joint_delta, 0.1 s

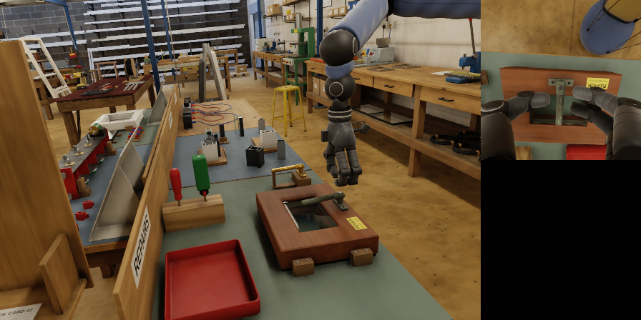R joints 105 55 -118 130 -73 -3 51, 564 -306 83, -1 0 -100, -35 94 0, 34, tips 0 -29 159, 15 28 160, -15 28 160. Torso joints 803. Base. Camera 615 600 494, 23 -91 -35, -97 -21 -9

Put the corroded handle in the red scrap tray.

R482494496491507481492499t500500500i500500500m500500500 B500500500
